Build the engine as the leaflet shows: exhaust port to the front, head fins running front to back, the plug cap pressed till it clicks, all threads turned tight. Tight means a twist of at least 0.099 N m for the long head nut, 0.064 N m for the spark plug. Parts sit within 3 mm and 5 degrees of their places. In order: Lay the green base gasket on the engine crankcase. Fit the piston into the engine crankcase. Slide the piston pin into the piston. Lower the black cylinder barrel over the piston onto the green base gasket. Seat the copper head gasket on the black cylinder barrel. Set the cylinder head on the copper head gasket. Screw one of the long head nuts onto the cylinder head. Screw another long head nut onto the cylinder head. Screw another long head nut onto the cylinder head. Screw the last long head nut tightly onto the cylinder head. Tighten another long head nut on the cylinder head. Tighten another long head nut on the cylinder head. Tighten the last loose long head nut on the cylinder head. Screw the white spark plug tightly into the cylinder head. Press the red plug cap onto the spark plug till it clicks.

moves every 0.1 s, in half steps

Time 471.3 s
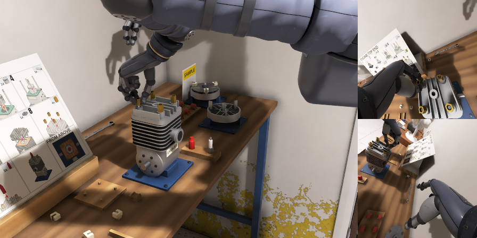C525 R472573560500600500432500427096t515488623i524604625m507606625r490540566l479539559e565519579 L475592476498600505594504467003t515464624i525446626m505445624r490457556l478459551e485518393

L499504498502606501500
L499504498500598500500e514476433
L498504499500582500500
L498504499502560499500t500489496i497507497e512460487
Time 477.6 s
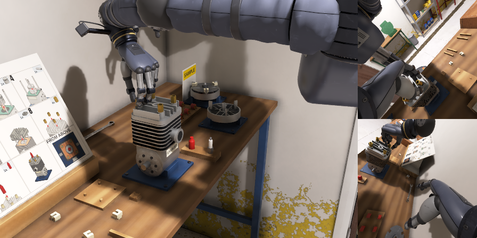C525 R472573560500600500432500427096t515488623i524604625m507606625r490540566l479539559e565520579 L475592476500600493432505573019t515470624i524436625m506436625r490459562l478461557e494530433

L500502500502454501500r500500502l500500502
Re498498499 L499502498504410501500r500500502e473532445
L497500495504388501500r500500502
L496502493504384501500r500500502l501500501
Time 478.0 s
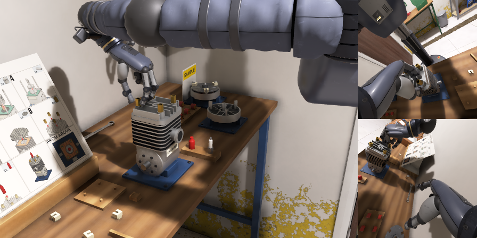C525 R472574560500600500432500427096t515488623i524604625m507606625r490540566l479539559e565520579 L474592476502600496401502516018t515470624i524437625m506436625r490460564l478461559e490535423

L497500495502384501500r500500502e469502376
L501498496502384501500r500500502
L504498499501384502500e484488365
Re501496498 L502500499503386503500
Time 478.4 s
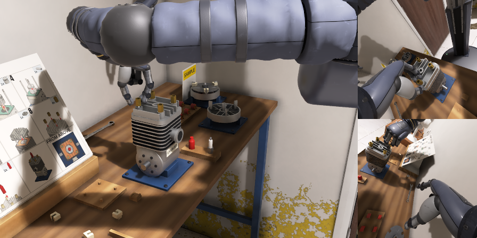C525 R472574560500600500432500427096t515488623i524604625m507606625r490540566l479539559e565520579 L474592476502600498423500436018t515470624i524437625m506436625r490460566l479461559e484536397

L502500499501390502500
L502498499501396502500
L504502499501412502500
L504500501501430502500
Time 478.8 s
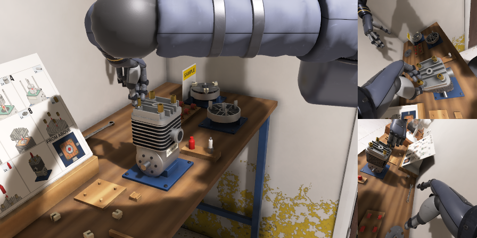C525 R472573560500600500432500427096t515488623i524604625m507606625r490540566l479539559e565519579 L474591475501600500483500401018t515470624i524437625m506436625r490460566l479461559e486528378

L502500501502440501500e509432488
L502502501500442500500
L502502501500444500500e511428513
L502502499500444500500e508456510
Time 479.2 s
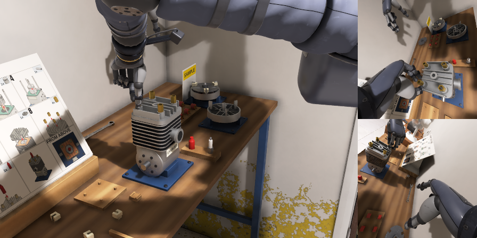C525 R472573560500600500432500427096t515488623i524604625m507606625r490540566l479539559e565519579 L475591475500600500525500403018t515470624i524437625m506436625r490460566l479461559e488513379

L502502499500444500500
L500502500500444500500
L499502502500436500500
L499502502500422500500e495504536
